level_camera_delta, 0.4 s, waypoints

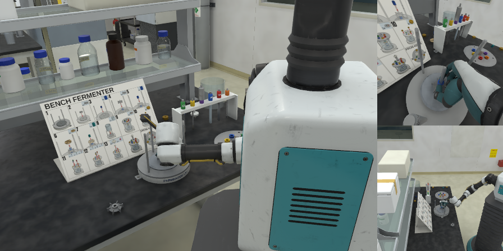R -122 647 1016, -42 87 25, 51 0 86, 5, tips 18 33 106, 18 60 108, 7 45 63, -10 43 56, -22 42 50. Base. Camera 710, -2 46 89, 100 4 0

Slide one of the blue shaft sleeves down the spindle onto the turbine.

R500500500500500500506t500495500i500504500m500500500r500500500l500500500 B500500500
